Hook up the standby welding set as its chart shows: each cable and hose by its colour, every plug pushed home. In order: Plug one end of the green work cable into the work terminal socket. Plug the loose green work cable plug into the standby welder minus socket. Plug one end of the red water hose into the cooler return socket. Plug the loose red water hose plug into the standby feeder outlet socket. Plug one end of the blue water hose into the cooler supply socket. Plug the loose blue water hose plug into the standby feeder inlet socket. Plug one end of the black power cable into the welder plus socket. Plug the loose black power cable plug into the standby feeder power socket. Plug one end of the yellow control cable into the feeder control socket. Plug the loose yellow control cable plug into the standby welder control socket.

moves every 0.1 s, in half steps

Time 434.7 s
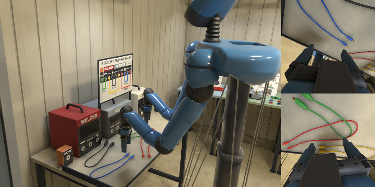C517 R522686677500600500517500598094e569653617 L488686578500600500517500598094e539647520

hold
B501497497
B502490490
B504479482
B506469473
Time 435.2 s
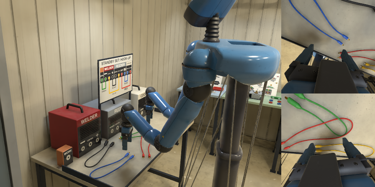C517 R527685685500600501521499598094e571653622 L490686588500600501521499598094e539647527

B508460464
B509453458
B510448453
R502500501 B510445449
B510442447
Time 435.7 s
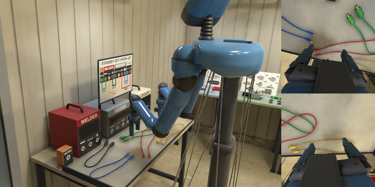C517 R552686721500600500537500593094e586653653 L499686631500600500537500593094e538647564

B510442448
B510444449
B509448452
B509453457
B508461464
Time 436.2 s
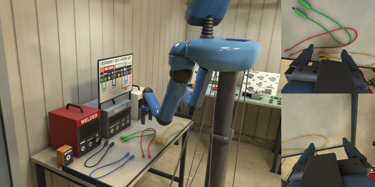C517 R592687759500600500555500584094e610653683 L522686682500600500555500584094e546647605

B506469472
B504479480
B503489489
hold
hold
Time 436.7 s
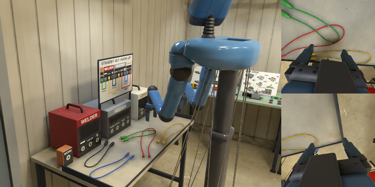C517 R603687767500600500559500581094e619653692 L530686694500600500559500581094e550647618

hold
hold
hold
hold
L492500498501494502460
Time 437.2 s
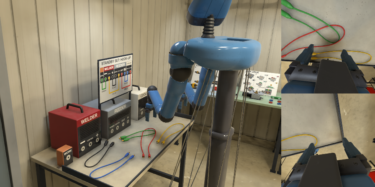C517 R603686767500600500559500581094e619653692 L529686693500600500558500581094e550647618

L478500489503486505460
L458498481504474507460
L439498475507462511500
L428500470508452515460
L422500468505448518463
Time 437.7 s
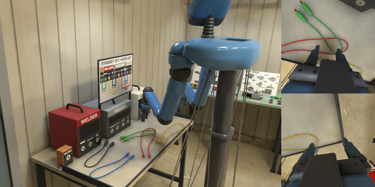C517 R602686766500600500559500581094e619653692 L516686687491599504532500595057e548649613

L420498468502446520500
L419498465502446520500
L419498463501448519500
L418502461496446520500
L420514461494446519500
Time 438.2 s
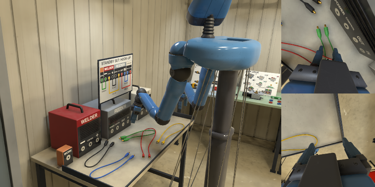C517 R603686766500600500559500581094e619653692 L491687676471596492475500597034e544649612

L425528463495450517500
L438544469495458515500
L455558476495468511500
L473564486496482507500
L489562495499494504500
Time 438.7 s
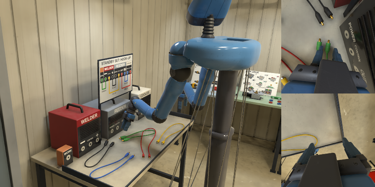C517 R602686766500600500559500581094e619653692 L478701670466592478447500585034e539647614

L499546498
L502528501
L502514501
hold
hold
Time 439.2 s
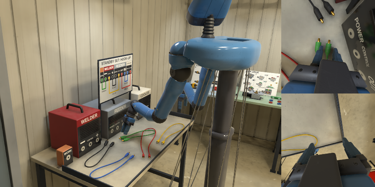C517 R603686766500600500559500581094e619653692 L478707670466592479447500585034e539647614

L498510501500496500500
L495520503500494500500
L495530503
L498538501
L500534500
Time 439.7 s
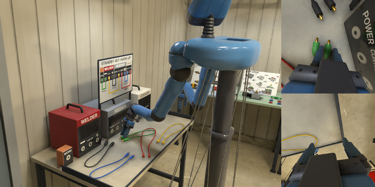C517 R602686766500600500559500581094e619653692 L477714670466591478445500583034e537646616

L500524500
L500512500
L500502500500500500466
hold
hold
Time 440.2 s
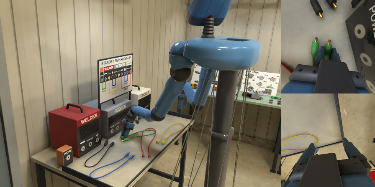C517 R603686766500600500559500581094e619653692 L477717670466591478445500583025e537645617

hold
hold
hold
L500496500
L500484500
L500466500
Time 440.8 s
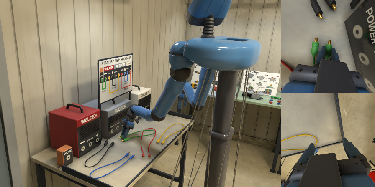C517 R602686766500600500559500581094e619653692 L477715670466592478445500583020e537645617

L502446501499502502500
L506428502499504502500
L512418508496512505500
L520410516493520508500
L527398523492528512500
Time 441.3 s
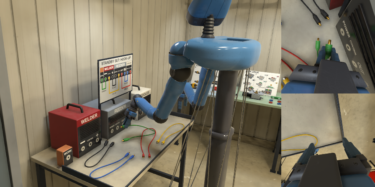C517 R602686766500600500559500581094e619653692 L480692673459589480456499590020e541647615

L532386526492534514500
L535380529493536517500
L535380529495536517500
L533380529495536517500
L533380531497536518500
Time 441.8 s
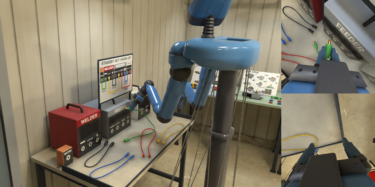C517 R603686766500600500559500581094e619653692 L489659681440580494489500599020e547648616

L534378533499536516500
L536380534499534516500
L536380534501534519500
L536380532501536517500
L536380532504536516500
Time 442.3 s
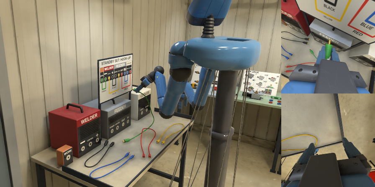C517 R603686767500600500559500581094e619653692 L499629689431570515520500598020e551644625

L534380531506534516500
L525388520506530516500
L511402503504526514500
L480438469503512509500
L449472434505498506500
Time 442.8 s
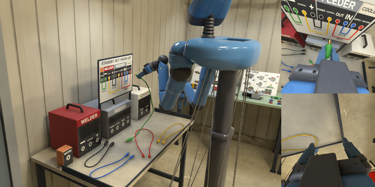C517 R603686767500600500559500581094e619653692 L501601689428559535544500590020e551637634

L428498414503488503500
L418514404499482502500
L417518402500480500500
L417518400500480500500
L419520401498480499500
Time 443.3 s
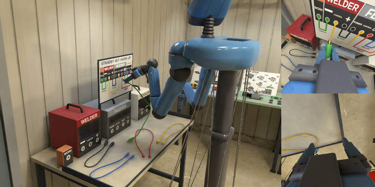C517 R602686766500600500559500581094e619653692 L478605662422559523528500596020e540643622

L418522398498482499500
L418526392499488496500
L422532385498496493500
L430536385497504491500
L437540391495510488500
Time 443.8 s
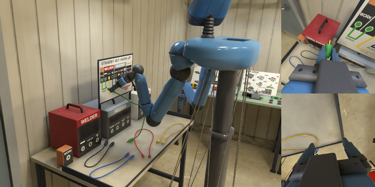C517 R602686766500600500559500581094e619653692 L458613635425563518524500597020e529648603

L443540397496514486500
L445540398496516486500
L445540398495516488500
L445540398495514488500
L445538398496514486500
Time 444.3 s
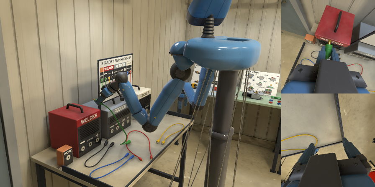C517 R603686766500600500559500581094e619653692 L441626603438574527539500592020e522649584

L445540398494514486500
L448552403493514488500
L451564414493512488500
L460586444491508487500
L470608474491504489500
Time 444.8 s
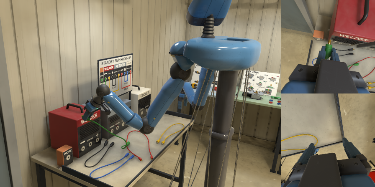C517 R602686766500600500559500581094e619653692 L428642582451582529549499587020e517646572

L482622499493502489500
L486624511493500489500
L490626514490498491500
L489626516492500491500
L489622516493500489500
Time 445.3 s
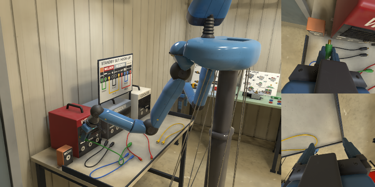C517 R603686767500600500559500581094e619653692 L423677583460588524550499587020e523649575

L490612514493500489500
L493582510495500494500
L496550507497500497500
L500524506
hold
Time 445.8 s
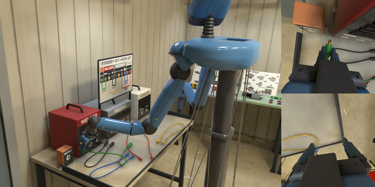C517 R602686766500600500559500581094e619653692 L421697585465591521550499587020e522649576

hold
L500498500
hold
hold
hold
L500498500
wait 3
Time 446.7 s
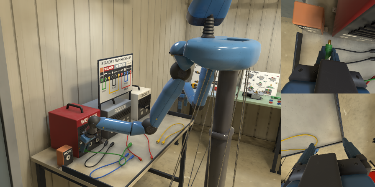C517 R603686766500600500559500581094e619653692 L421696586465591521550500587020e522649576

L493500488
L485500475
L477502460
L467506448
L462520451
